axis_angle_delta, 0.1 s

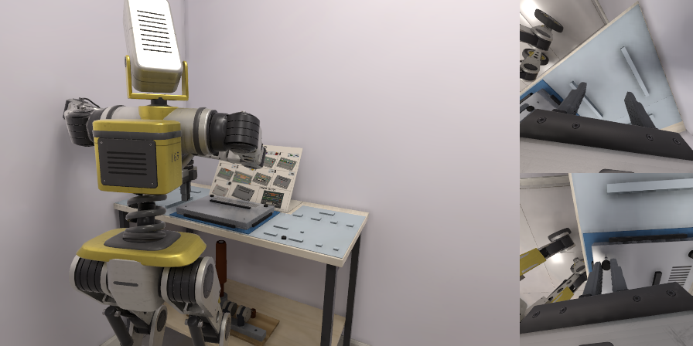R 391 72 73, 0 0 -100, 99 -17 0, 16. L 509 271 132, -1 -1 -100, 91 40 -1, 70. Base. Camera -740 -379 427, 97 13 -20, 14 -99 3

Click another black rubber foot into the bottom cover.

right position: 0.0 0.0 -0.3; gripper: 0.9
base: 0.0 0.0 0.0
